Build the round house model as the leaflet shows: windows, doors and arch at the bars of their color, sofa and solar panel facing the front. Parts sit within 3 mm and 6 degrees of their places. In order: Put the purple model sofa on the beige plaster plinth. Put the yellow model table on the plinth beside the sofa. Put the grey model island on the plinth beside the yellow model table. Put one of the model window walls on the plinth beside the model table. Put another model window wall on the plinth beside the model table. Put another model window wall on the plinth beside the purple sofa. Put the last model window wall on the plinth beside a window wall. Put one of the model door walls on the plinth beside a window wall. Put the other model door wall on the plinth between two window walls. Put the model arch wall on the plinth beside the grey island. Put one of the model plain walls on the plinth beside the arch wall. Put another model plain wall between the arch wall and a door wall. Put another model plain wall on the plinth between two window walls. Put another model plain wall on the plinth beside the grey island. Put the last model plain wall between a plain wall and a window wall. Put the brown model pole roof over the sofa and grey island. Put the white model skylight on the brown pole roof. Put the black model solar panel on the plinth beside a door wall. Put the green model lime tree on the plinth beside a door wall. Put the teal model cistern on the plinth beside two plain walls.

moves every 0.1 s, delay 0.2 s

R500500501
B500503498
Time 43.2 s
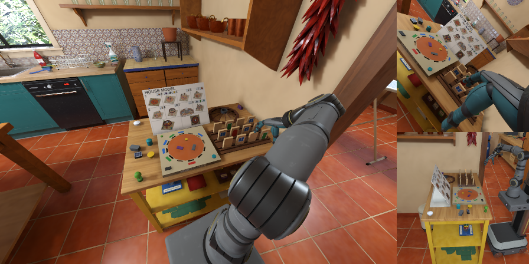C539 R571591350500600500458500591081t513490603i518589604m503590605e527549275

B499512494
B499524489
B499536483
B499545478
B498554473
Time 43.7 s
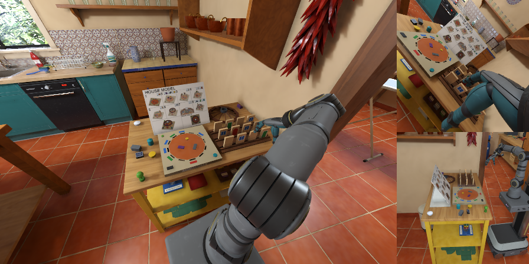C539 R571592350500600500457500591081t513490603i518589604m503590605e527549274

B498561470
B498565468
B499567467
B499567467
B498565468
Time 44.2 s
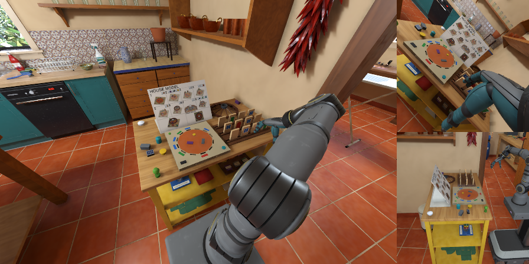C539 R571591350500600500458500591081t513490603i518589604m503590605e530549276

B498560470
B498554473
B499545477
B499535482
B499524488
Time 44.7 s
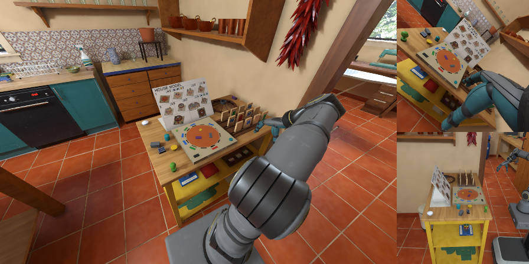C539 R571591350500600500458500591081t513490603i518589604m503590605e528548275

B499512494
B500505497
B500507493
B501515486
B501523479
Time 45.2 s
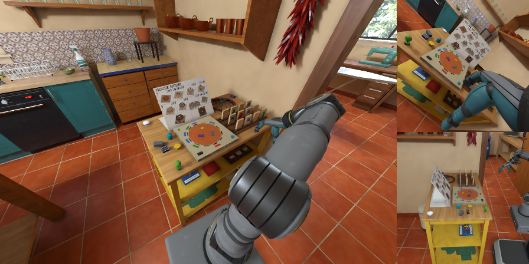C539 R571592349500600500458500591081t513490603i518589604m503590605e527549274

B502530473
B502537466
B502543460
B503549454
B504554449
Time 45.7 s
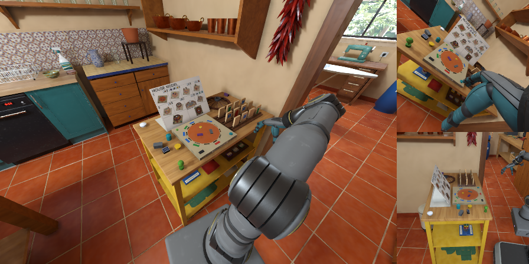C539 R571592350500600500457500591081t513490603i518589604m503590605e529549275

B505559445
B505563441
B505567437
B506570435
B506572433
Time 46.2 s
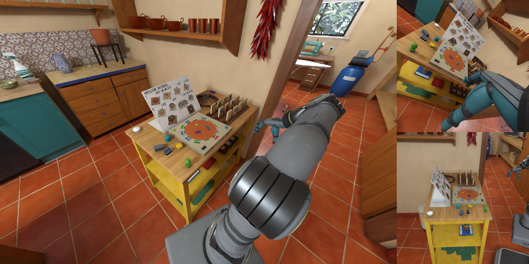C539 R571591350500600500457500591081t513490603i518589604m503590605e527549275

B506573432
B506574431
B507574431
B507572432
B506570434
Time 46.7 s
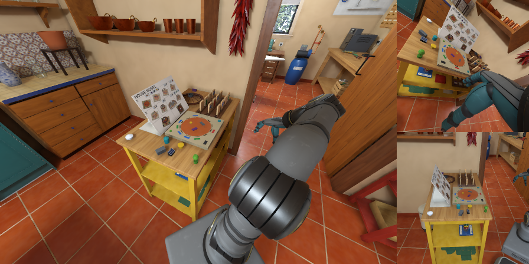C539 R571591350500600500458500591081t513490603i518589604m503590605e531549276

B506568436
B505566438
B505562442
B504557447
B504552452
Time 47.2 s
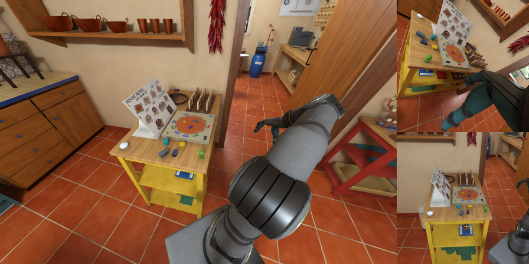C539 R571591350500600500458500591081t513490603i518589604m503590605e528548275

B503546457
B502540462
B502534468
B501527475
B501520482
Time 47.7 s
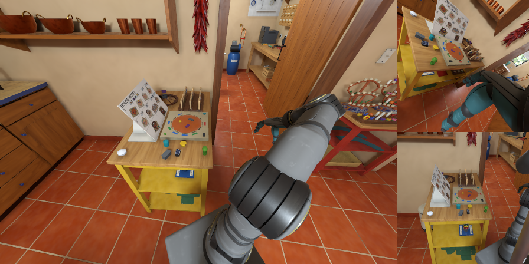C539 R571591350500600500458500591081t513490603i518589604m503590605e529548275

B500512488
B500505495
B501503499
B502506499
B504512497
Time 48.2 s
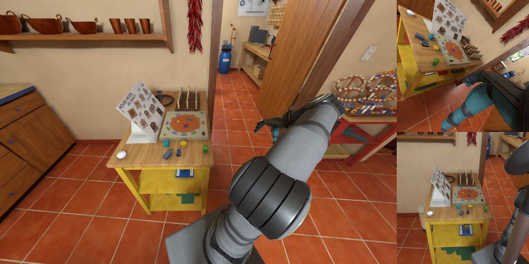C539 R571591350500600500458500591081t513490603i518589604m503590605e527549275

B505517495
B507522494
B508527493
B510532492
B511536491
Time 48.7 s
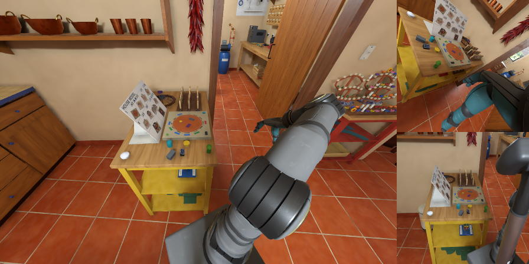C539 R571592350500600500458500591081t513490603i518589604m503590605e527549275

B512540490
B513545488
B515549487
B517552486
B518555486
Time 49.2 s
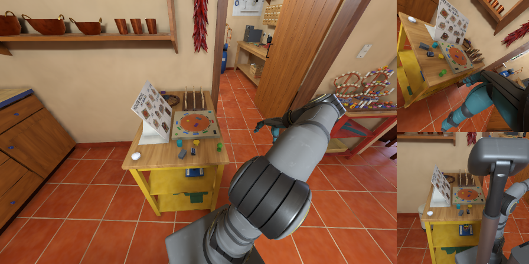C539 R571591350500600500458500591081t513490603i518589604m503590605e527549275

B518559485
B519562484
B520564483
B521566483
B521569482
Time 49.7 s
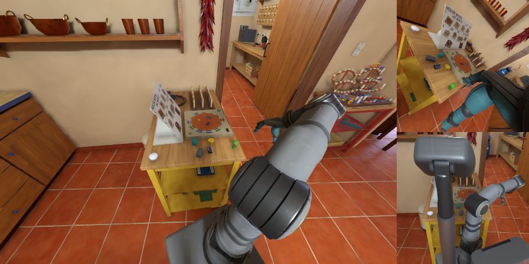C539 R571591350500600500458500591081t513490603i518589604m503590605e531549275

B522571482
B523572481
B523572481
B523572481
B523573481
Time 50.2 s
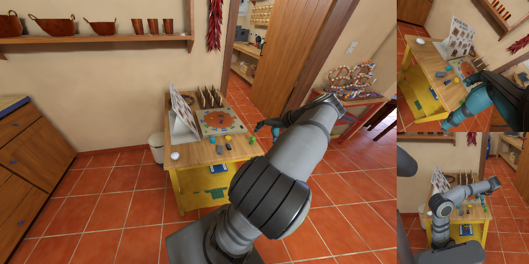C539 R571591350500600500458500591081t513490603i518589604m503590605e531549275

B523573481
B523573481
B523572481
B522571481
B521569482
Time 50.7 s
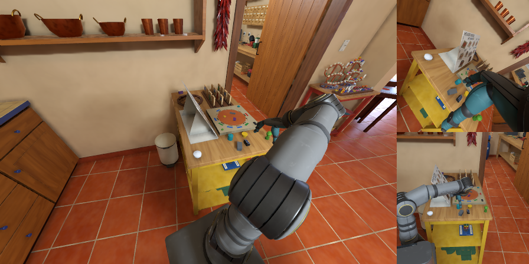C539 R571591350500600500458500591081t513490603i518589604m503590605e531549275

B521567483
B521565483
B520562484
B518560484
B517557485
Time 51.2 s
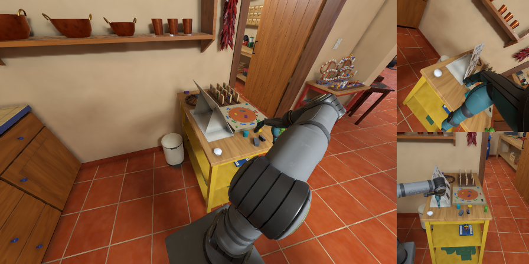C539 R571591350500600500458500591081t513490603i518589604m503590605e528548275

B517554486
B516550487
B514546488
B513541489
B512537490
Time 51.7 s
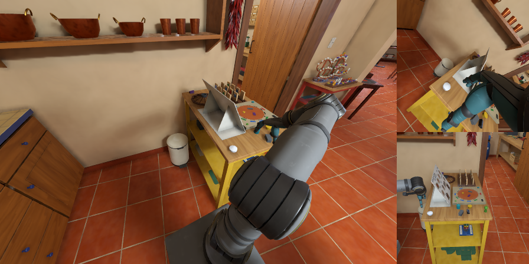C539 R571591350500600500458500591081t513490603i518589604m503590605e530548275

B510533492
B508529493
B507524494
B506519495
B504514496
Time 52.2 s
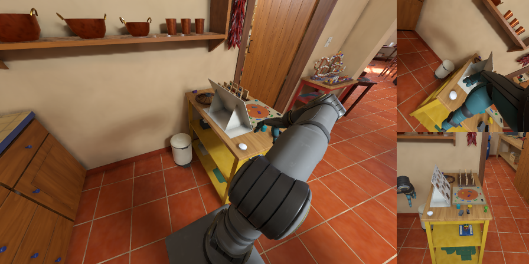C539 R571591350500600500458500591081t513490603i518589604m503590605e529548275

B502509497
B501504499
B505508498
B512519495
B520532492
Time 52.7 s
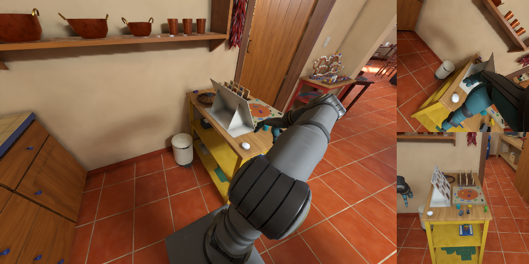C539 R571591350500600500458500591081t513490603i518589604m503590605e528549275

B523538491
B521536492
B515526494
hold
hold
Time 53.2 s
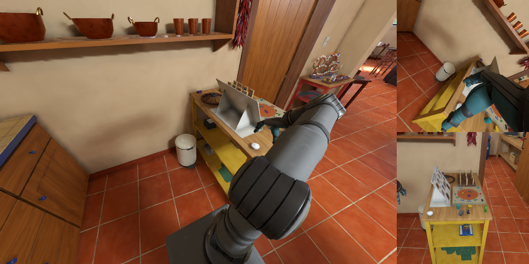C539 R571591350500600500458500591081t513490603i518589604m503590605e529548275

hold
hold
hold
hold
hold
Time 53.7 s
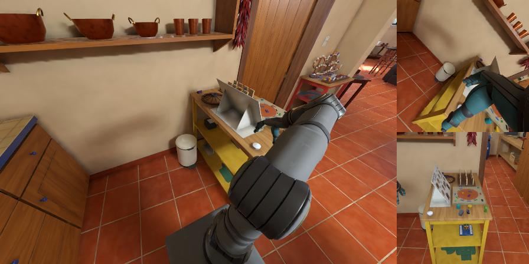C539 R571591350500600500458500591081t513490603i518589604m503590605e527549275

hold
B504500500
B510499500
B518498500
B525497500
B532497500
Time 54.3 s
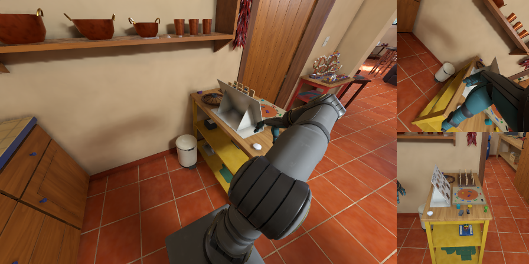C539 R571591350500600500458500591081t513490603i518589604m503590605e527549275

B538497500
B545496500
B550495500
B555495500
B559495500
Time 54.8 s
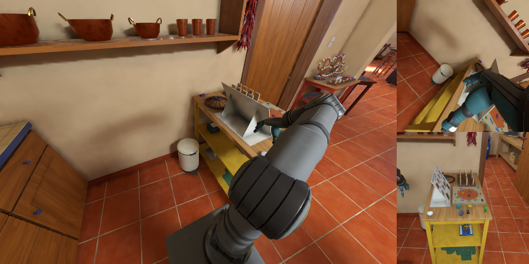C539 R571591350500600500458500591081t513490603i518589604m503590605e528548273

B564494500
B567493499
B570493499
B572494500
B574494500
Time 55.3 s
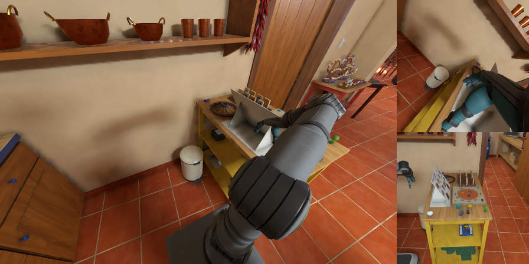C539 R571591350500600500458500591081t513490603i518589604m503590605e529549271

B574493500
B574493500
B573493500
B572493500
B569493500
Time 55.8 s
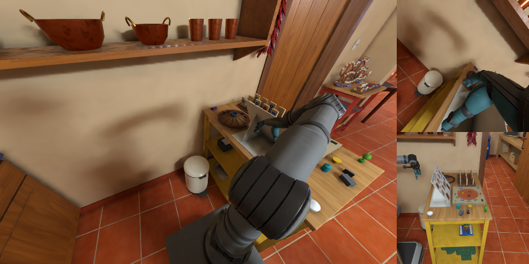C539 R571591350500600500458500591081t513490603i518589604m503590605e527549275

B567494500
B563495500
B559495500
B554495499
B549495499
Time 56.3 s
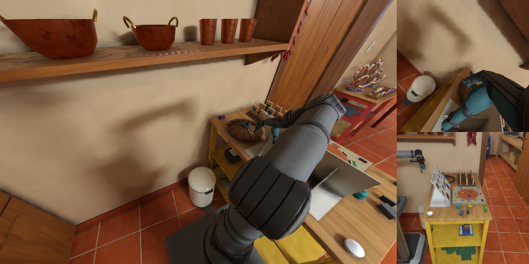C539 R571591349500600500458500591081t513490603i518589604m503590605e528548274

B543496500
B537496500
B531497500
B524498500
B517499500
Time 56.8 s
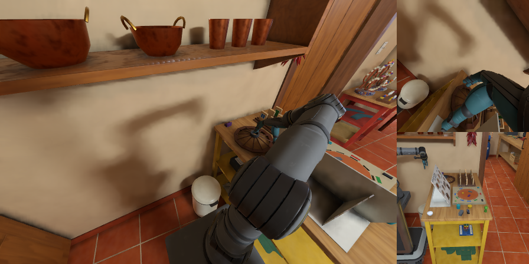C539 R571591349500600500458500591081t513490603i518589604m503590605e528548273

B510499500
hold
hold
hold
hold
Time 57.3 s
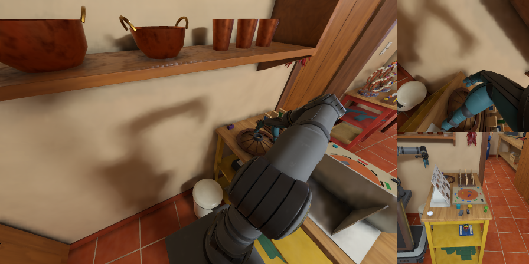C539 R571591349500600500458500591081t513490603i518589604m503590605e527549274

hold
R499504510500504501500t500504501i500496501m500496500
R498510519501509502500t500510501i500490501m500490500
R497517533501515504500t500511501i500488501m500488500
R496521541502518504500t500506500i500495500m500489500
R496524546502521505500t500504500i500496500m500495500
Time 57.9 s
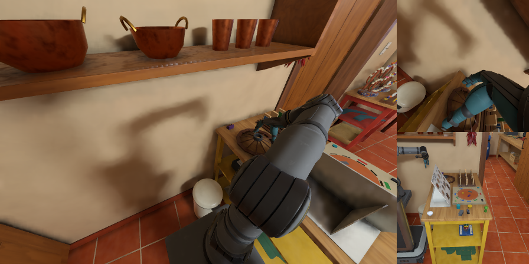C539 R571593352499600501462499592080t513493604i518585605m503586605e528549275

R495525548503522505500t500504500m500499500
R495525548503522505500t501519500i500488500m500495500
R495525548503522505500t500502500i500501500m500499500
R495525548502522505500t500514500i500492500m500494500
R495525549503523505500t499493500i500504500m500501500
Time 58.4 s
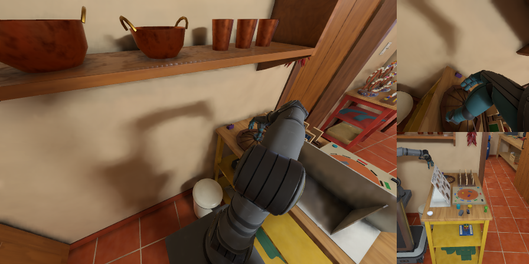C539 R569603372492600505492495600058t513505605i518575606m503576605e531549282

R495525549503523505500
R495525548503523505500
R495525548503522505500
R495525548503522505500
R495525548503522505500
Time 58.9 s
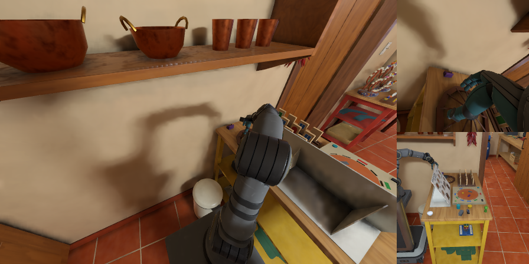C539 R567615394486598512528492596057t512505605i518574606m503574605e534552295

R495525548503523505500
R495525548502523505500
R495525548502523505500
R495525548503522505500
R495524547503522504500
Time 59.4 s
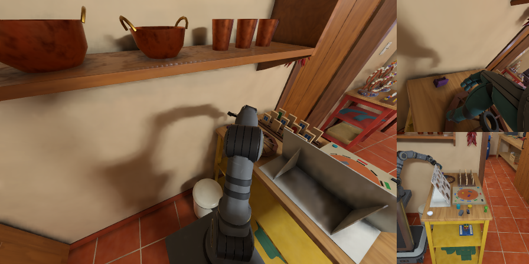C539 R565626415483596520559493580059t512504605i518575606m503575605e531561314

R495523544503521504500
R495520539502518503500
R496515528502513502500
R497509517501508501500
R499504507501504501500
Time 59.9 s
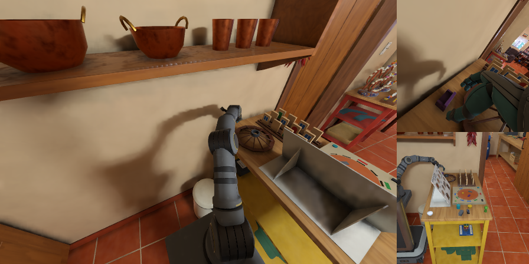C539 R563637436484595529582497557059t512504605i518575606m503575605e524582332

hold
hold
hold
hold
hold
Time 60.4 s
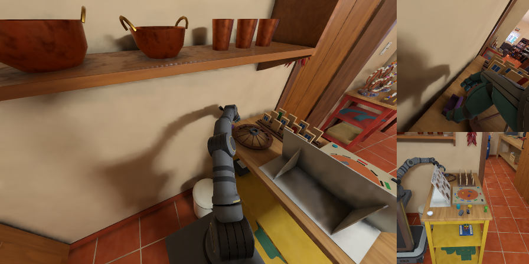C539 R563639440485594531586497550059t512504605i518575606m503575605e525589336

hold
R500511501
R500522501
R500528501
R500523500
R500513500
hold
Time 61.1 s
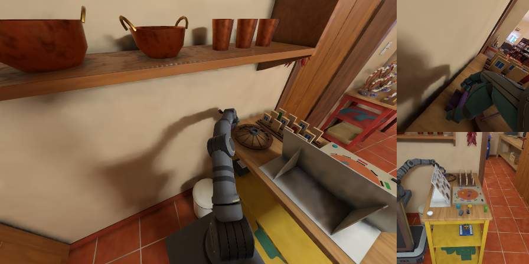C539 R563646440485594531586497550059t512504605i518575606m503575605e524591337

R500501500
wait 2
Rt502509500i500494500m500495500
Rt502511500
Rt502511500i500494500
Rt501508500i500494500m500496500
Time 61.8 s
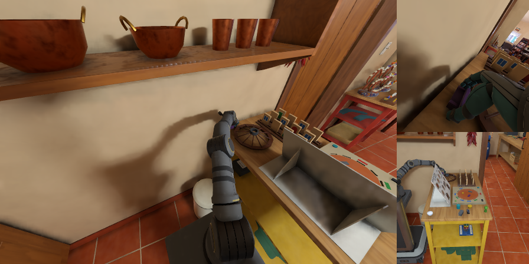C539 R563649440485594531586497550057t512505605i518574606m503574605e524593337

Rt501506500i500494500m500496501
Rt501507500m500496500
Rt501508500m500496500
Rt501509500m499495500
hold
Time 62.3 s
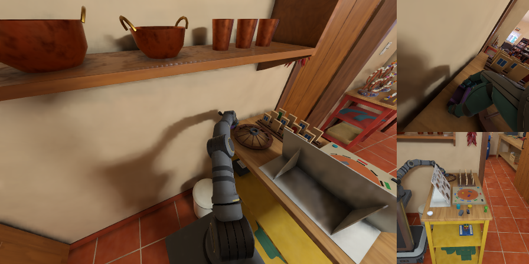C539 R563649440485594531586497550043t514513606i518568606m504568606e524593337

Rt500509499
Rt499508499m500496499
hold
hold
R499491498
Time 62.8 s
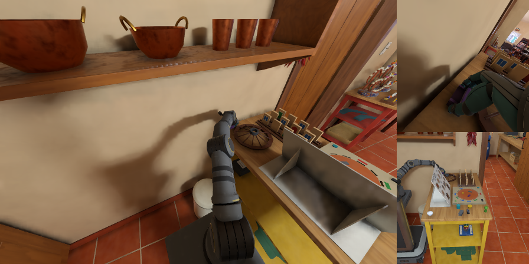C539 R563649440485594531586497550042t514514606i518568606m503568606e524593337

R497482495500498500500
R489476484500492500500
R479476472500486500500
R471479462500482500500
R468482457500480500500
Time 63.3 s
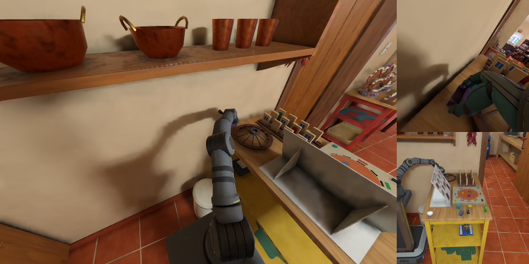C539 R561643437483594530583497555042t514513606i518568606m503568606e523587335

R467485456500478500500
R467485456499478500500
R467485456499478500500
R467484456499478500500
R467484456500478501500
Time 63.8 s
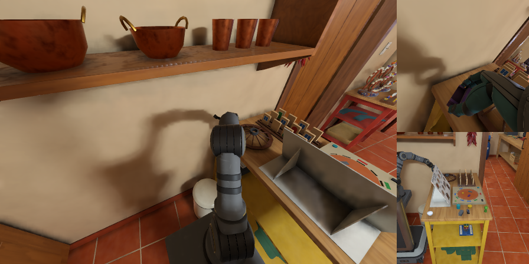C539 R544635416474594523559497580042t514513606i518568606m503568606e525561313

R467484456499478501500
R467484457499478500500
R467485457499478500500
R467485457500478501500
R468485457499478501500
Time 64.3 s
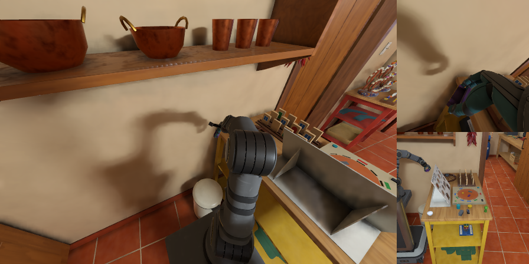C539 R530628398469594514532496595042t514513606i518568606m503568606e529552297

R467484457499478501500
R467484458499478501500
R467485458499478501500
R469485460499479501500
R475488467499483501500
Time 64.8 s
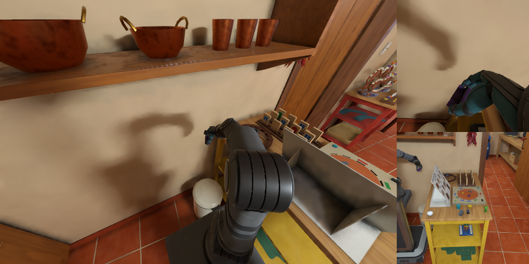C539 R515622378466594503499497600042t514513606i518568606m503568606e525549280

R482491476500487501500
R490495488
R495497495
R499499500499499500500
hold
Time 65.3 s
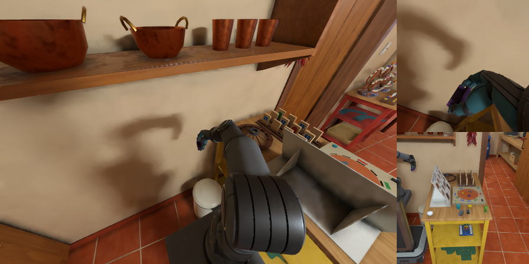C539 R506618365466594496478496598042t514513606i518568606m503568606e523549270

hold
R500499501
B497501502
B492503506
B485506511
